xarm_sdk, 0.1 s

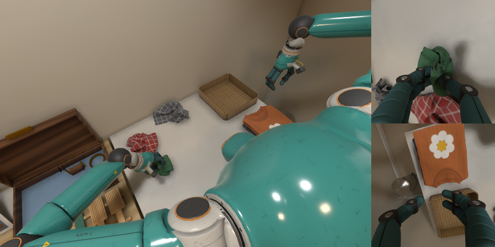R 318 -367 1020, -1 -1 -100, 17 98 -1, 35, tips 0 -26 145, 12 25 147, -12 26 146. L 368 225 838, 8 -46 -88, -16 87 -47, 2, tips 0 14 146, 12 -6 148, -12 -6 147. Base. Camera 1 254 1545, 55 -27 -79, -53 -85 -8
right.set_servo_cartesian([318.5, -367.3, 1020.4, -179.5, -0.3, 170.0])
right.set_gripper_position(235)
right.move_thumb(0.0, -26.5, 145.4)
right.move_index(11.5, 25.2, 146.6)
right.move_middle(-11.5, 25.7, 146.4)
left.set_servo_cartesian([368.3, 224.6, 837.7, -152.1, -0.1, -169.5])
left.set_gripper_position(16)
left.move_thumb(0.0, 13.6, 145.9)
left.move_index(11.5, -6.2, 148.3)
left.move_middle(-11.5, -5.7, 147.3)
base.move(0.0, 0.0, 0.0)

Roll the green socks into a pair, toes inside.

right.set_servo_cartesian([318.6, -367.5, 1020.7, -179.5, -0.3, 170.0])
right.set_gripper_position(478)
right.move_thumb(0.0, -48.5, 145.4)
right.move_index(11.5, 47.2, 146.7)
right.move_middle(-11.5, 47.7, 146.4)
left.set_servo_cartesian([368.3, 224.6, 837.5, -152.0, -0.1, -169.5])
left.set_gripper_position(33)
left.move_thumb(0.0, 17.6, 144.9)
left.move_index(11.5, -15.2, 146.3)
left.move_middle(-11.5, -15.7, 146.3)
base.move(-0.1, 0.0, 0.0)
